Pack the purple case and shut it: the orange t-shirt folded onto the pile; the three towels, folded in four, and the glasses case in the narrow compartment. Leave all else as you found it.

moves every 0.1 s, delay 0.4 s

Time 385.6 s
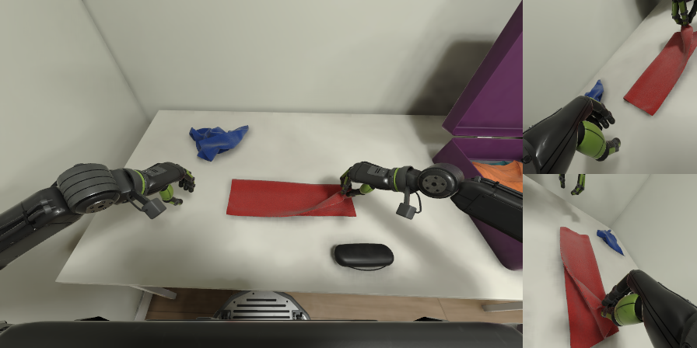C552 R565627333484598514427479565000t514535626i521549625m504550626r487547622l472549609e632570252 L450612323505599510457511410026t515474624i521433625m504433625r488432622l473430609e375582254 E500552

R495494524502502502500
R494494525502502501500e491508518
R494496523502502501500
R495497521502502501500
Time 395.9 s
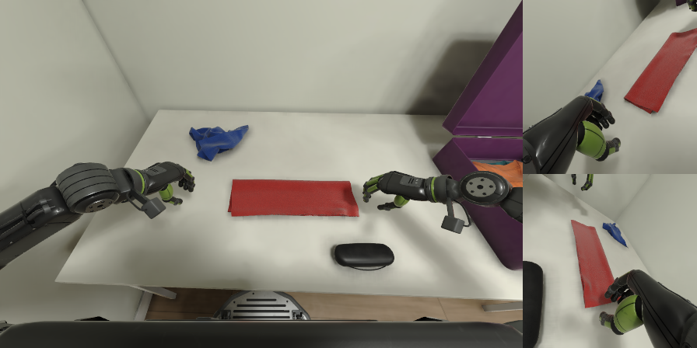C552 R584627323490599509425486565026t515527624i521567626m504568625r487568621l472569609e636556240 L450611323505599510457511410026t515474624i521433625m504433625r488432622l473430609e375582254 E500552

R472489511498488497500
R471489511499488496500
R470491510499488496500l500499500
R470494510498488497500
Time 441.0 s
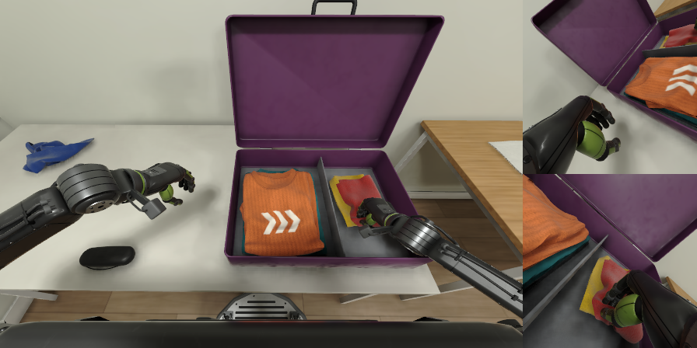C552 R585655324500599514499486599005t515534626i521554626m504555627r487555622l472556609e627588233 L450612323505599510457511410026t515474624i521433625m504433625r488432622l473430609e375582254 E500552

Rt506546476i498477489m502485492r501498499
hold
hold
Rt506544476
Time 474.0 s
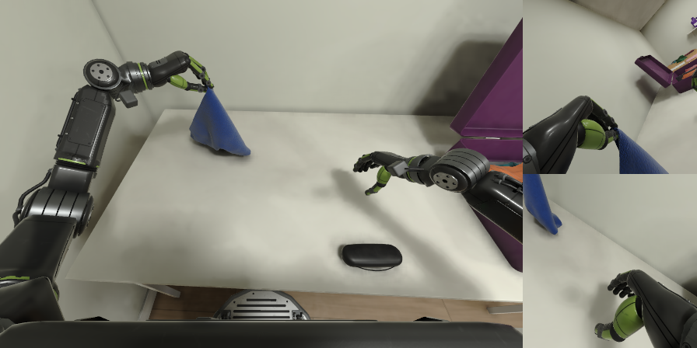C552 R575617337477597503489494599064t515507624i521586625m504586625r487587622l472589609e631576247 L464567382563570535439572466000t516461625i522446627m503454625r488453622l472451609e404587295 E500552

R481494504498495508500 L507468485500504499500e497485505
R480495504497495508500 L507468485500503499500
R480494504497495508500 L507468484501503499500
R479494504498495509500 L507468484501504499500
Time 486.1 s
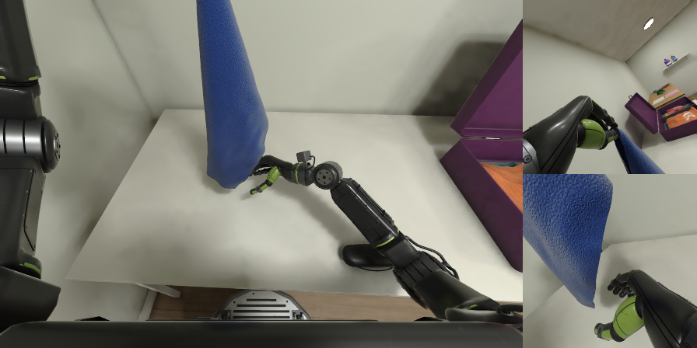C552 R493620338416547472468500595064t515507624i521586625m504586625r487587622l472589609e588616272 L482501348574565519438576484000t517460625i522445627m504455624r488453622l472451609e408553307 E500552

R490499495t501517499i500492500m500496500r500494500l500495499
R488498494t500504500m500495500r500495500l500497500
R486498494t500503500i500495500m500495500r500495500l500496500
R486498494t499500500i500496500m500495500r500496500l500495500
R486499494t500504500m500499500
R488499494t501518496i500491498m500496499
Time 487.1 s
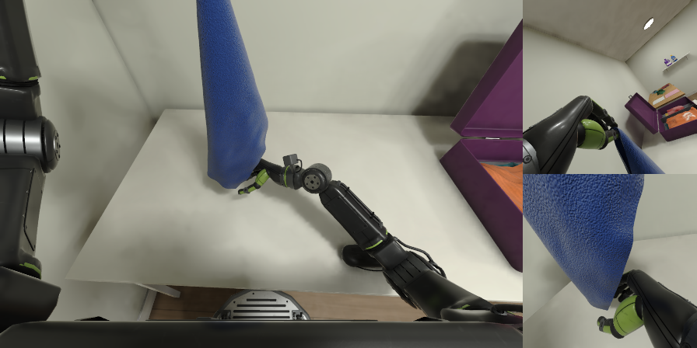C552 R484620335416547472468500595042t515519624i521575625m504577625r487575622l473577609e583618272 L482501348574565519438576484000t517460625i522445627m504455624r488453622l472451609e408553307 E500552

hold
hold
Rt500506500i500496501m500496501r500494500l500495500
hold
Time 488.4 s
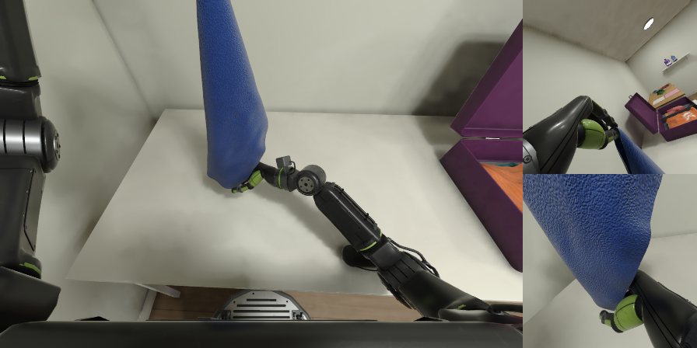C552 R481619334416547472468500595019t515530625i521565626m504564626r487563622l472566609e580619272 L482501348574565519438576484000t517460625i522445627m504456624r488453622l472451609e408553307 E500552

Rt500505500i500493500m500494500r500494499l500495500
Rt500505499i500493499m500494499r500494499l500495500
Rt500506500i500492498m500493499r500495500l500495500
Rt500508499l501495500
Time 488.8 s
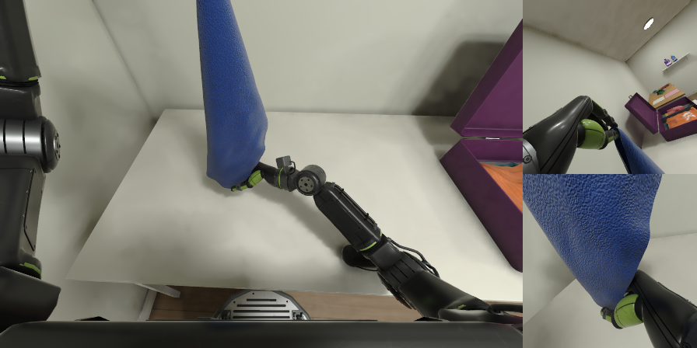C552 R481619334416547472468500595005t515536625i521557626m504556626r487555622l472560609e580619272 L482501348574565519438576484000t517460625i522445627m504456624r488453622l472451609e408553307 E500552

Rt501517494i499489496m500495497l501495500
Rt503532485i498481492m501491495
Rt505542476i497474487m502488493
Rl500499500
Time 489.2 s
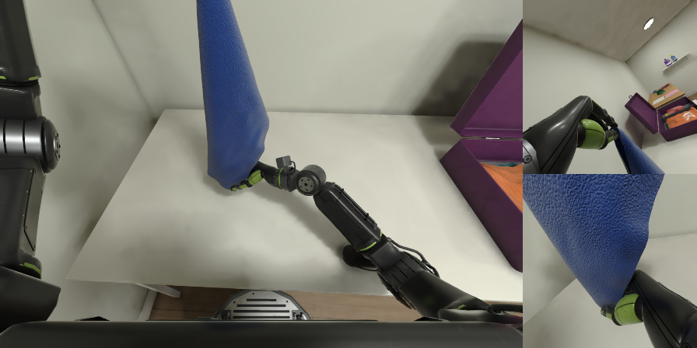C552 R481619334416547472468500595000t515537626i521553626m504550626r487548622l472554609e580619272 L482501348574565519438576484000t517460625i522445627m504456624r488453622l472451609e408553307 E500552

hold
hold
hold
hold
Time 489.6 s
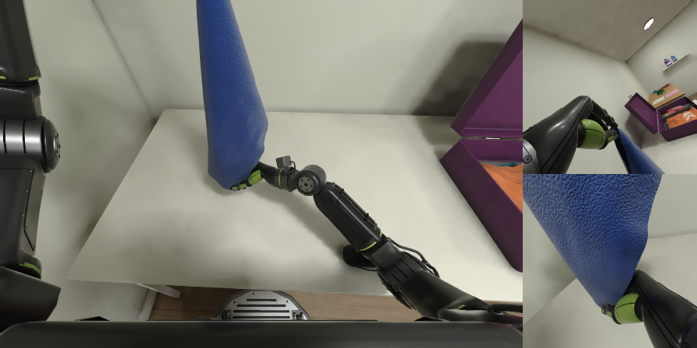C552 R481619334416547472468500595000t515540625i521552626m503548625r487547622l473549609e580619272 L482501348574565519438576484000t517460625i522445627m504456624r488453622l472451609e408553307 E500552

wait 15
R506498499501500499500 L497499498
R512496500502500498500 L493499498500499500500
R519494501502500496500 L488500499500498500500
R524492502503499495500 L485502499500498501500
R527490502504499495500 L483503498500498501500
R529490502504499495500 L482504498500498501500
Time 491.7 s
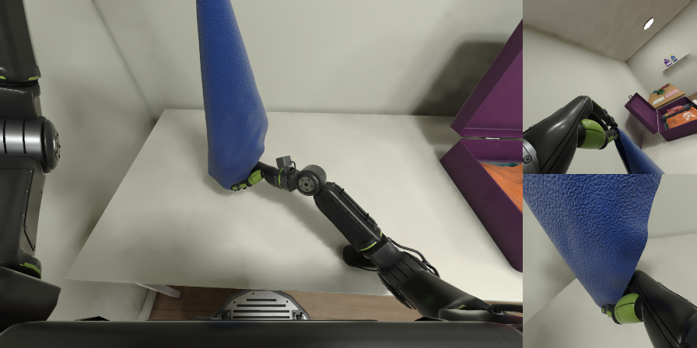C552 R481619334416547472468500595000t515540625i521552626m502547625r487547622l473549609e581619272 L481501348574565519438576484000t517460625i522444627m504456624r488453622l472451609e408553307 E500552

R529490501504499494500 L482506498500498501500
R529489501505499494500 L482507498
R528488501505499494500 L484508498500499501500
R529488502504499494500 L484509498500498501500
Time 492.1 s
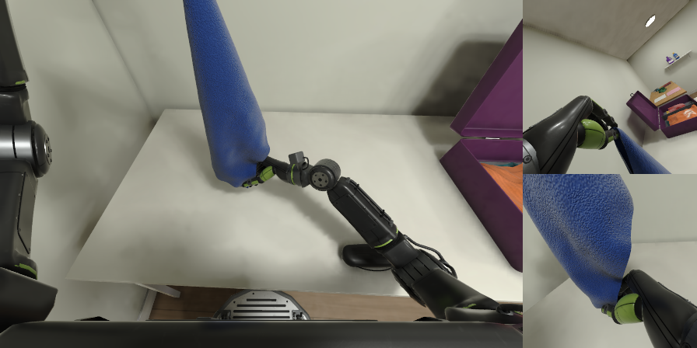C552 R492617335420554474467498594000t515540625i521552626m502547625r487547622l473549609e588615273 L475502348573565521438576482000t517460625i522444627m504456624r488453622l472451609e404554305 E500552

R528488501504499494500 L485510498500498501500
R527488500504499495500 L486510497500498501500
R528487500504499494500 L487511497499498502500
R528487501505499493500 L487512497499497502500
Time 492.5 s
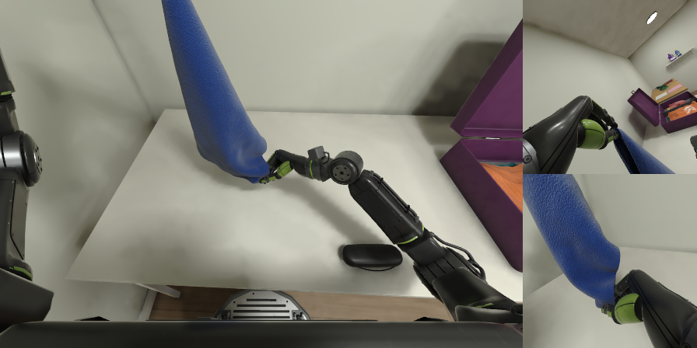C552 R504613336425562477466494594000t515540625i521552626m502547625r487547622l473549609e597610272 L467505348572566523437575480000t517460625i522444627m504456624r488453622l472451609e400557301 E500552

R528486501505499493500 L488514497499497502500
R529485500505499493500 L488516497499497502500
R530484500506500493500 L489518497499497503500
R530484500506500493500 L489520497499496503500e486510483
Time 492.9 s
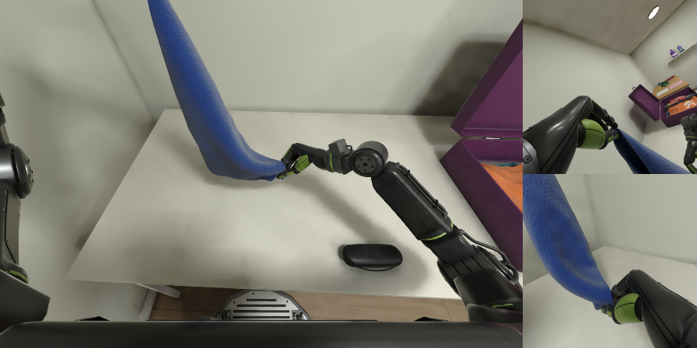C552 R516609337431570480464492593000t515540625i521552626m502547625r487547622l473549609e606604271 L460510347570567525437574477000t517460625i522444627m504456624r488453622l472451609e395560298 E500552

R528484500505500493500 L489522496499496503500
R527484500505499493500 L490524496499497502500
R525484499505499493500 L491524496499497502500
R524483499506500492500 L493526496499497503500
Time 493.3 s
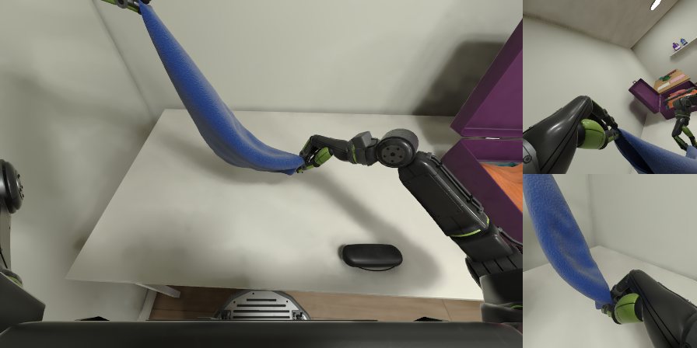C552 R529603338440578486462488592000t515540625i521552626m502547625r487547622l473549609e614597270 L455518347566570527436572473000t517460625i522444627m504456624r488453622l472451609e391564293 E500552

R521483498505500492500 L495525496499496503500
R518483498505500493500 L496525495498496503500
R517483499505500494500 L497525495498496503500
R516484498505500495500 L497525496498496504500m501507496
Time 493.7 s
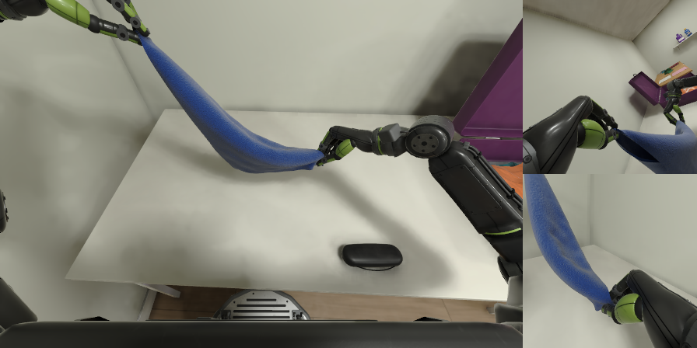C552 R541597339448585492460485591000t515540625i521552626m502547625r487547622l473549609e620589267 L451528346563572529435569469000t517460625i522444627m504457624r488453622l472451609e385569285 E500552

R515483498505500495500 L498526496498496504500
R514484497505500494500 L499526495498496504500
R513483497505500494500 L499528494497496504500
R512483497505500495500 L498529494497496503500
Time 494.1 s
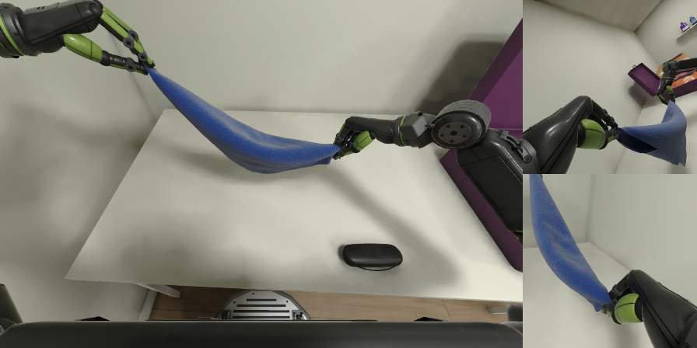C552 R549590339457591499459482589000t515541625i521552626m502547625r487547622l473549609e624583265 L448540344558576531434566463000t517460625i522444627m504457624r488453622l472451609e381574277 E500552

R511482497505500495500 L498530494498496503500e492502478
R509482497505501495500 L499529494498496504500
R507484497505501495500 L500527494498496504500
R506486497504500495500 L500525495498496503500m500508495
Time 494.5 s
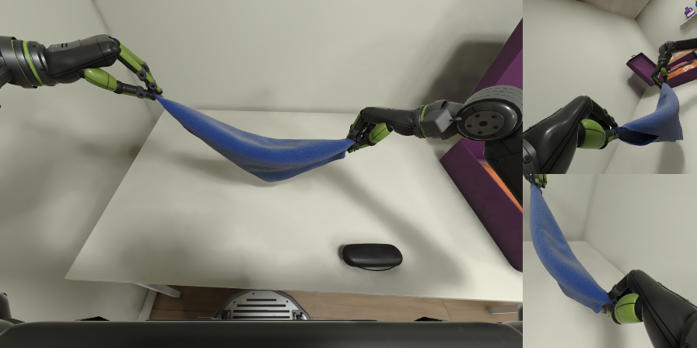C552 R555584339464593505457479588000t515541625i521552626m502547625r487547622l473549609e627578263 L448550343552579532433561458000t517459625i522444627m505456624r488453622l472451609e378577270 E500552

R504488497503500496500 L500519496499497502500
R503491497502500498500 L500514496499498502500
L500507497
Lm501506496
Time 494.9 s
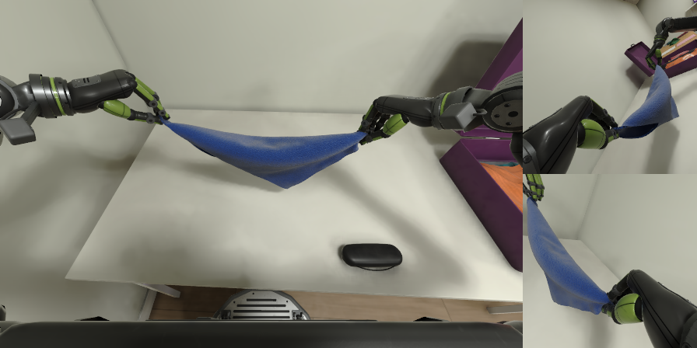C552 R560577338472595513456475587000t515541625i521552626m502547625r487547622l473549609e629574262 L447565341545583532432555451000t517459625i522444627m505456624r488453622l472451609e375578261 E500552

R500499499
hold
hold
hold
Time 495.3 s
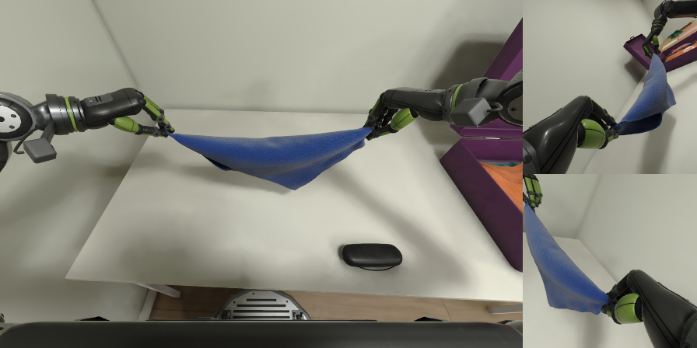C552 R561573338476596516455474586000t515541625i521552626m502547625r487547622l473549609e629572262 L447572340542585532433553448000t517459625i522444627m504458623r488453622l472451609e374578257 E500552

hold
hold
hold
hold
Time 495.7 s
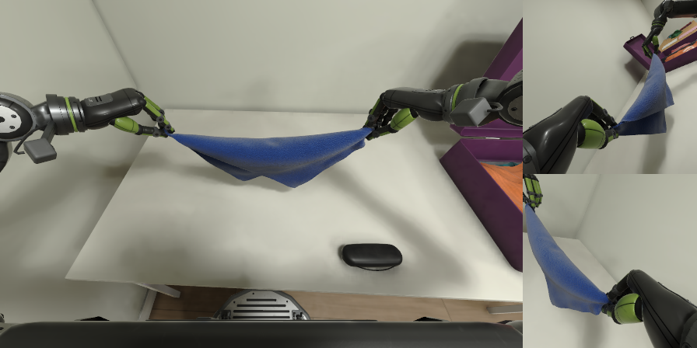C552 R561573337475596516455474586000t515541625i521552626m502547625r487547622l473549609e629572262 L447572340542585532433553448000t517459625i522444627m504458623r488453622l472451609e374578257 E500552

hold
hold
hold
hold
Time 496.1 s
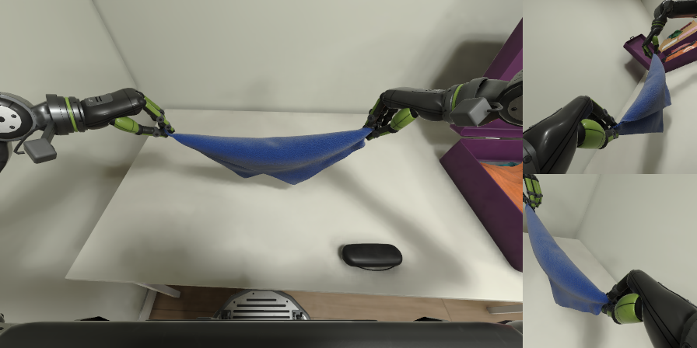C552 R561573337475596516455474586000t515541625i521552626m502547625r487547622l473549609e629572262 L447572340542585532433553448000t517459625i522444627m504458623r488453622l472451609e374578257 E500552

hold
hold
hold
hold
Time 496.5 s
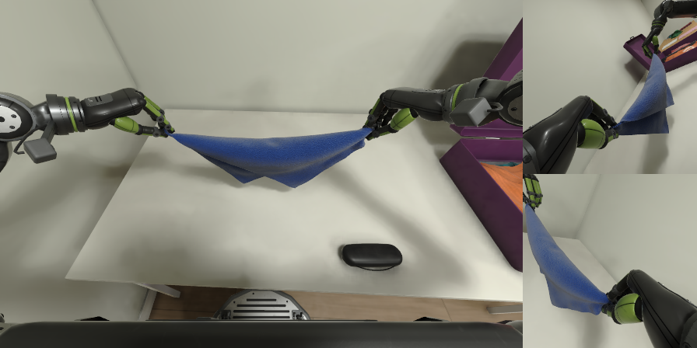C552 R561573337475596516455474586000t515541625i521552626m502547625r487547622l473549609e629572262 L447572340542585532433553448000t517459625i522444627m504458623r488453622l472451609e374578257 E500552

hold
hold
hold
hold
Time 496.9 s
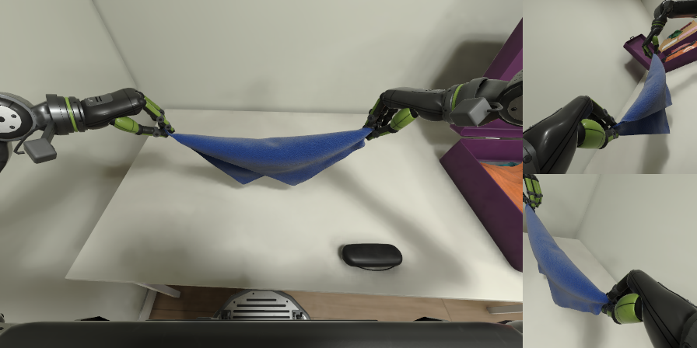C552 R561573337475596516455474586000t515541625i521552626m502547625r487547622l473549609e629572262 L447572340542585532433553448000t517459625i522444627m504458623r488453622l472451609e374578257 E500552

hold
hold
hold
hold
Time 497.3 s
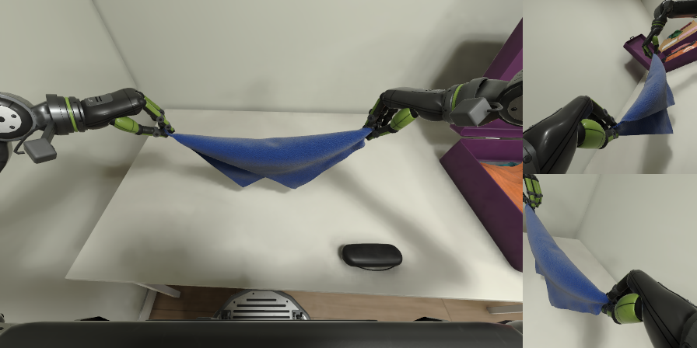C552 R561573337475596516455474586000t515541625i521552626m502547625r487547622l473549609e629572262 L447572340542585532433553448000t517459625i522444627m504458623r488453622l472451609e374578257 E500552

hold
hold
hold
hold
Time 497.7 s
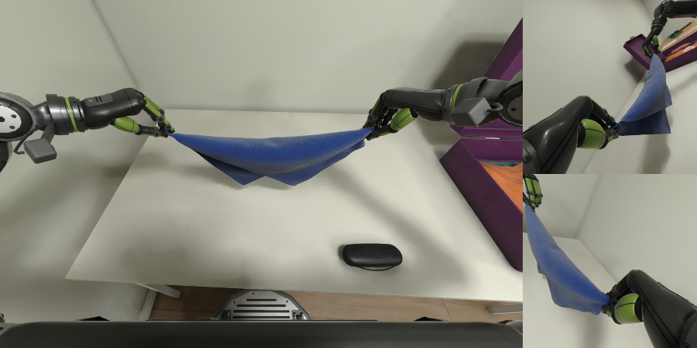C552 R561573337475596516455474586000t515541625i521552626m502547625r487547622l473549609e629572262 L447572340542585532433553448000t517459625i522444627m504458623r488453622l472451609e374578257 E500552

hold
hold
hold
hold
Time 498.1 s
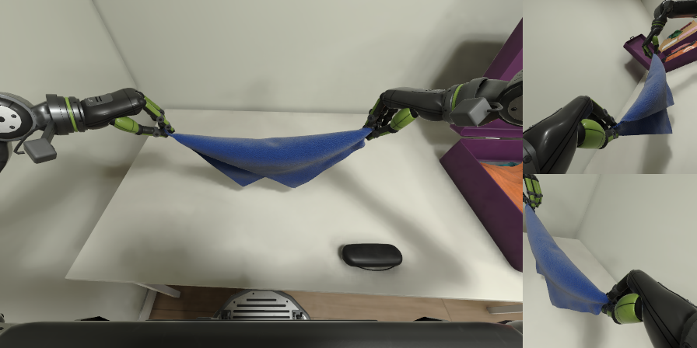C552 R561573337475596516455474586000t515541625i521552626m502547625r487547622l473549609e629572262 L447572340542585532433553448000t517459625i522444627m504458623r488453622l472451609e374578257 E500552

hold
hold
hold
hold
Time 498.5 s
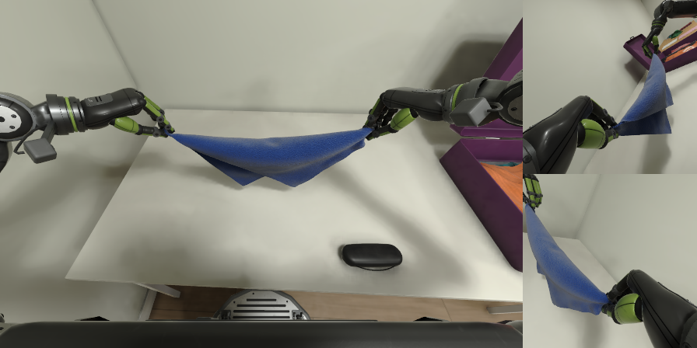C552 R561573337475596516455474586000t515541625i521552626m502547625r487547622l473549609e629572262 L447572340542585532433553448000t517459625i522444627m504458623r488453622l472451609e374578257 E500552

hold
hold
hold
hold
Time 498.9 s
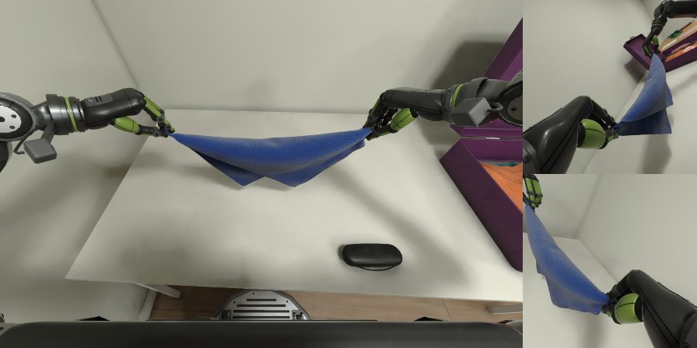C552 R561573337475596516455474586000t515541625i521552626m502547625r487547622l473549609e629572262 L447572340542585532433553448000t517459625i522444627m504458623r488453622l472451609e374578257 E500552

hold
hold
hold
hold
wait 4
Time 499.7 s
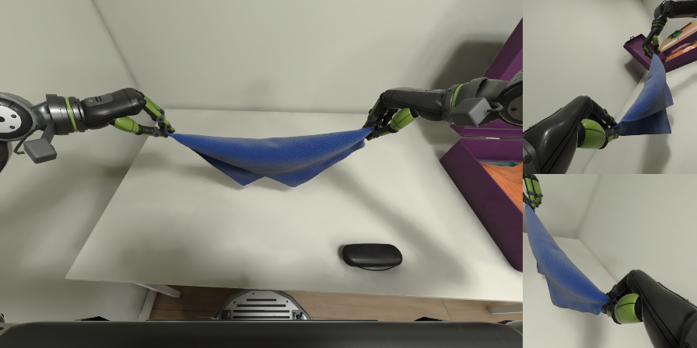C552 R561573337475596516455474586000t515541625i521552626m502547625r487547622l473549609e629572262 L447572340542585532433553448000t517459625i522444627m504458623r488453622l472451609e374578257 E500552

hold
hold
hold
hold
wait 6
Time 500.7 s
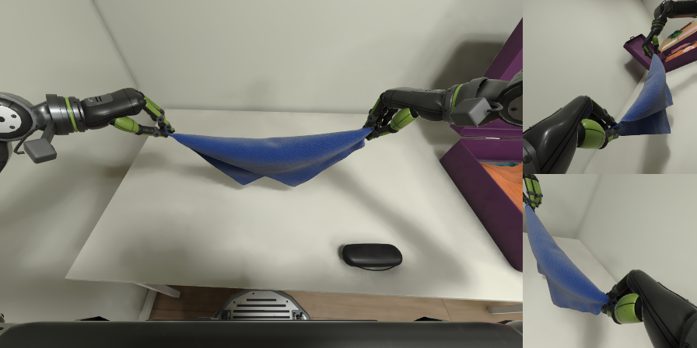C552 R561573337475596516455474586000t515541625i521552626m502547625r487547622l473549609e629572262 L447572340542585532433553448000t517459625i522444627m504458623r488453622l472451609e374578257 E500552

hold
hold
hold
hold
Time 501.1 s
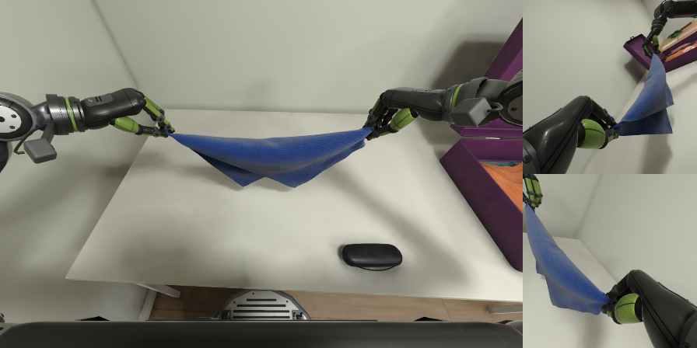C552 R561573337475596516455474586000t515541625i521552626m502547625r487547622l473549609e629572262 L447572340542585532433553448000t517459625i522444627m504458623r488453622l472451609e374578257 E500552

hold
R500503496 L500503496
R500509493 L500509493
R500514490 L500515490
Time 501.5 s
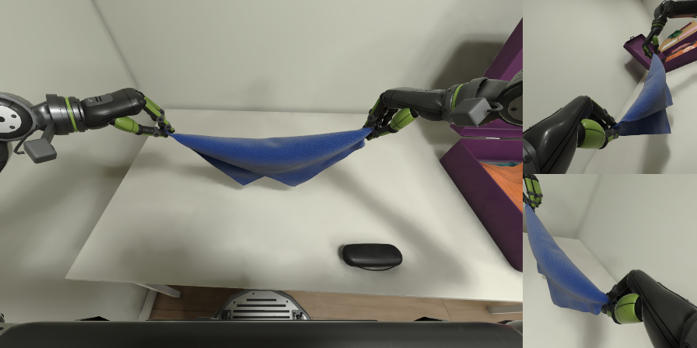C552 R561573337475596516455474586000t515541625i521552626m502547625r487547622l473549609e629572262 L447572340542585532433553448000t517459625i522444627m504458623r488453622l472451609e374578257 E500552

R500518489 L499519489
R500522492 L499522491
R500525496 L500525495
R500527499 L500527499
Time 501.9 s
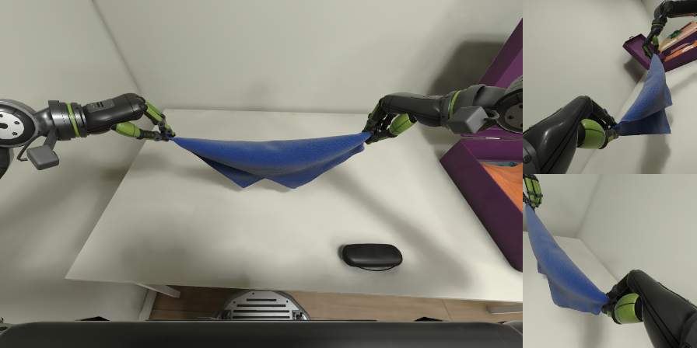C552 R561576336475596516455474586000t515541625i521552626m502547625r487547622l473549609e630572260 L447575338542585532433553448000t517459625i522444627m504458623r488453622l472451609e374578255 E500552

R500526502500500499500 L500526501
R500524508 L500523507
R500521514499500499500 L500522514499500501500
R501520518 L501520518
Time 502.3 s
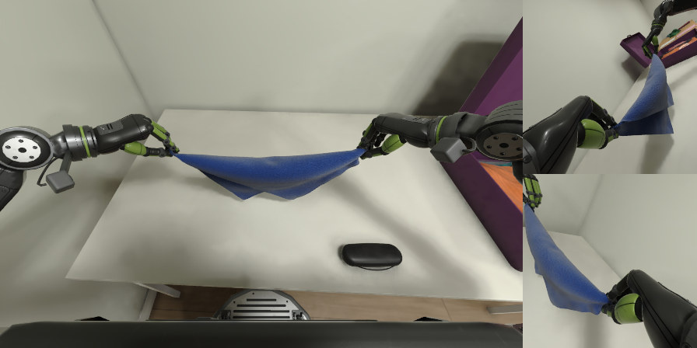C552 R561586333475596516455474586000t515541625i521552626m502547625r487547622l473549609e632571253 L447585336542585532433553448000t517459625i522444627m504458623r488453622l472451609e374581249 E500552

R500519520 L501520519499500502500
R500519519 L500519519
R500518518500500500500 L500518519
R500518519 L501518518
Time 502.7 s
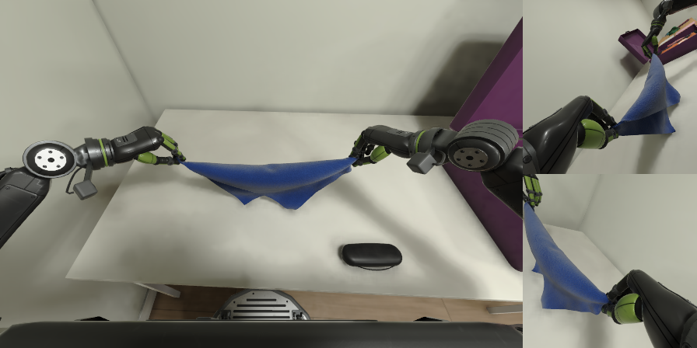C552 R561596338476596515455476586000t515541625i521552626m502547625r487547622l473549609e631576253 L447595340542585531432552448000t517459625i522444627m504458623r488453622l472451609e376587249 E500552

R500518519 L501518518499500501500
R500518519 L500518519
R500517519500500499500 L500518519
R500518518499500499500 L501518518500500501500
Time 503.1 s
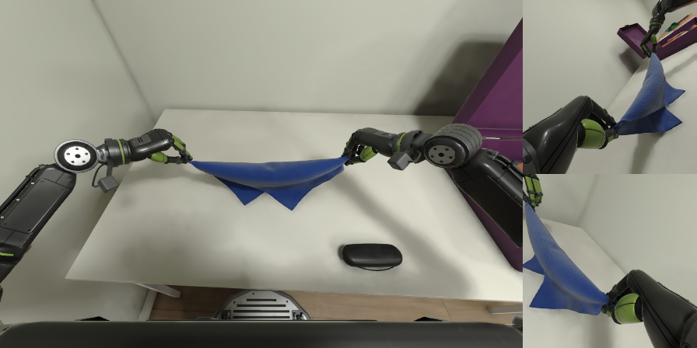C552 R561605346476596514455476586000t515541625i521552626m502547625r487547622l473549609e626583258 L447604348540586531432551447000t517459625i522444627m504458623r488453622l472451609e381593255 E500552

R500517518 L501517518
R500517519 L500517518
R500517520500500500500 L500517519500499501500
R500517520 L501517519
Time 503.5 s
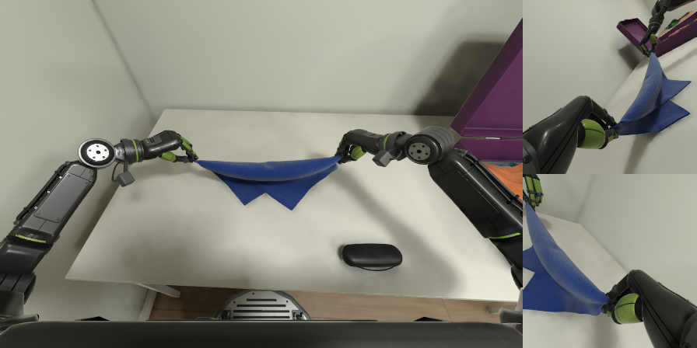C552 R561613354477596514455477586000t515541625i521552626m502547625r487547622l473549609e621589263 L447612357540587530431549447000t517459625i522444627m504458623r488453622l472451609e387598262 E500552

R500516520500500499500 L501517520500500501500
R500516520499500499500 L500517520
R500516520 L500516521499500501500
R500516520 L500515521
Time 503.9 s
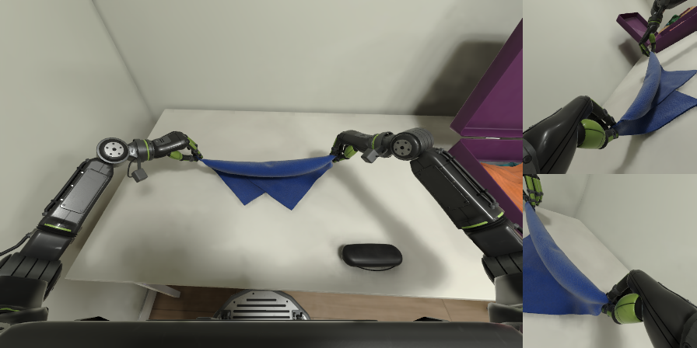C552 R561621362477596513455478586000t515541625i521552626m502547625r487547622l473549609e616594269 L447619364539587529431548447000t517459625i522444627m504458623r488453622l472451609e392601268 E500552

R500514521 L500514520
R500512520 L500512519500500501500
R500510517 L501510517500500502500
R500507513500500500500 L501507514
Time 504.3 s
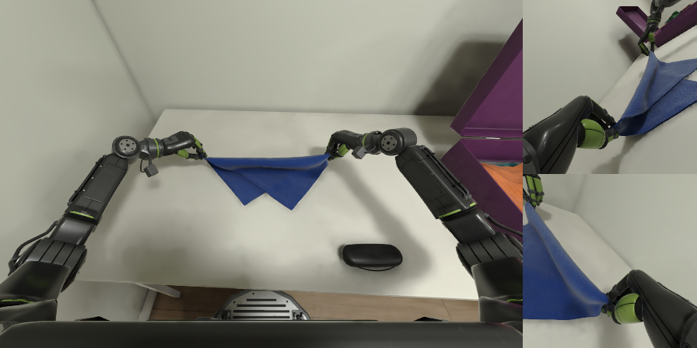C552 R561629372478597512454479587000t515541625i521552626m502547625r487547622l473549609e610596275 L447628375538588528430547446000t517459625i522444627m504458623r488453622l472451609e399603275 E500552

R500504510 L500505510
R500501505
hold
hold
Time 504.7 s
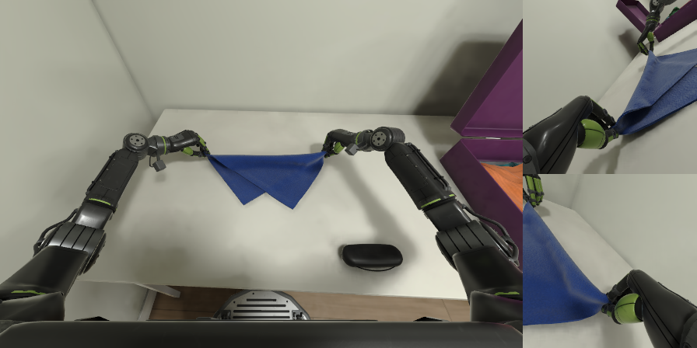C552 R561634379478597512455479587000t515541625i521552626m502547625r487547622l473549609e604598281 L447633382537589528430546446000t517459625i522444627m504458623r488453622l472451609e406602283 E500552

L500499499
hold
L500499500
hold
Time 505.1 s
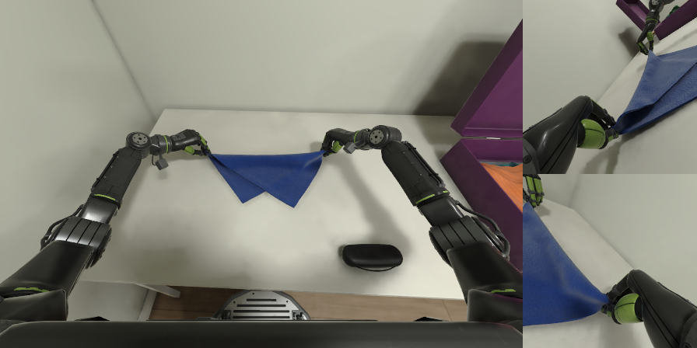C552 R561636382478597512455479587000t515541625i521552626m502547625r487547622l473549609e602598284 L447634385536589528429546446000t517458625i522443627m504458623r488453622l472451609e408602286 E500552

hold
hold
hold
hold
hold
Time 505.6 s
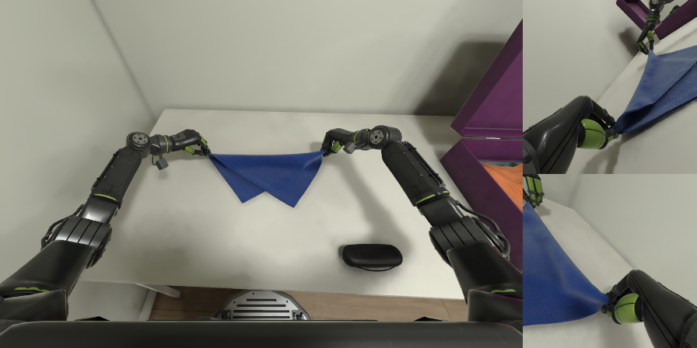C552 R561636382478597512455479587000t515541625i521552626m502547625r487547622l473549609e602598284 L447635385536589528429546446000t517458625i522443627m504458623r488453622l472451609e409602286 E500552

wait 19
Rt505540478
Rt503529485i498484492m502498497r500506501l498506501
Rt501502497i500506500m501513501r500514501l498517501
Rt499481500i499519500m499525502r500522500l500524500
Rt499475500i499521499m501526501r500523500l502522499
Rt499476501i499518499r500513499
Rt500490500i500508499r500507499
Rt500498500i500502500m500501500
Ri500499500
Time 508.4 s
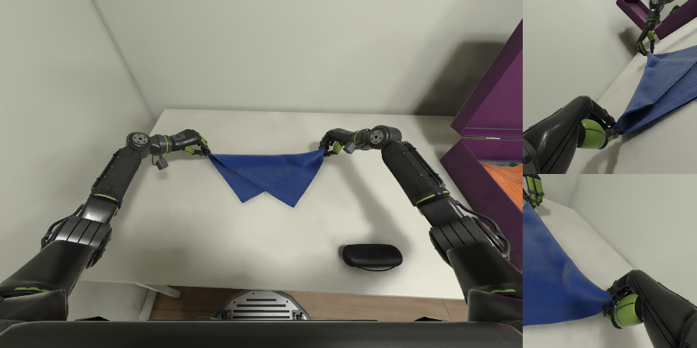C552 R561636382478597512455479587016t515533624i521564626m503565626r487565622l471569610e602598284 L447635385536589528429546446000t517458625i522443627m504458623r488453622l472451609e409602286 E500552

Rt500501500
hold
hold
hold
hold
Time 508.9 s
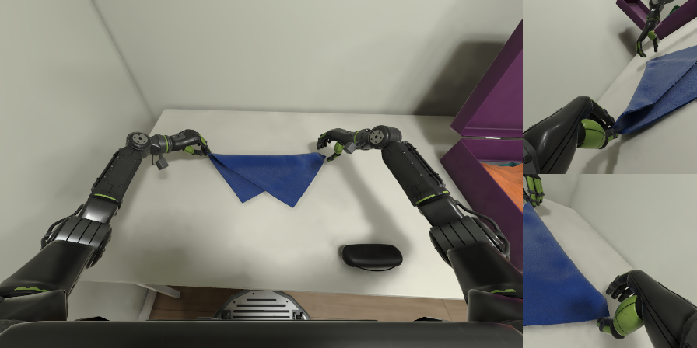C552 R561636382478597512455479587042t515518624i521575625m504575625r487576621l473577609e602598284 L447635385536589528429546446000t517458625i522443627m504458623r488453622l472451609e409602286 E500552

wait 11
R506493501500500499500
R511487503500501499500
R514482504500502499500
R513479501499502498500
R506478495499503497500
R496479489499504497500
R487482479499505497500
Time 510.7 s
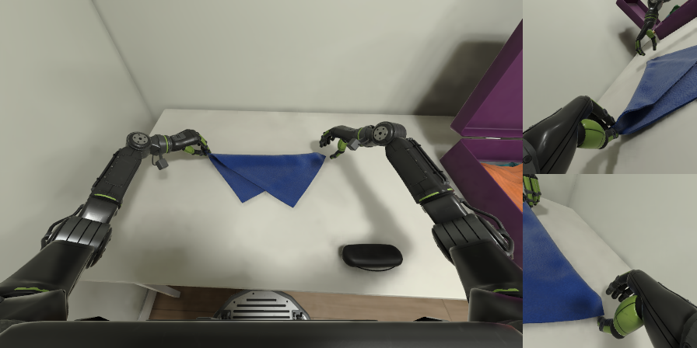C552 R564634383479597512455480587042t515518624i521575625m504575625r487576621l473578609e602596284 L447635385536589528429546446000t517458625i522443627m504458623r488453622l472451609e409602286 E500552

R482484472499505496500
R480489469499505496500
R479493470499505497500
R479498472498505498500
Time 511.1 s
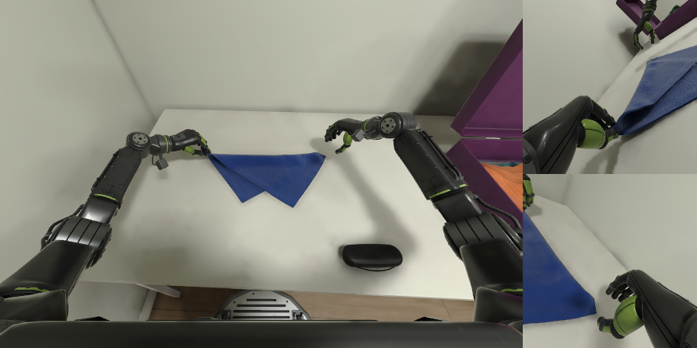C552 R566625382483598511458482589042t515518624i521575625m504575625r487576621l473578609e606593284 L447635385536589528429546446000t517458625i522443627m504458623r488453622l472451609e409602286 E500552

R479500474499504498500
R478501475499504499500
R476501474499504499500
R476502474500504498500
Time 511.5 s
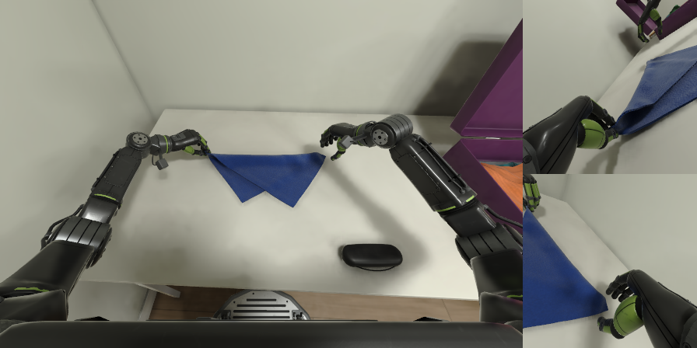C552 R558620370489599511464485592042t515518624i521575625m504575625r487576621l473578609e610594279 L447635385536589528429546446000t517458625i522443627m504458623r488453622l472451609e409602286 E500552

R476503474500504498500
R477503475499504499500
R478504475499504499500
R479505476499504498500
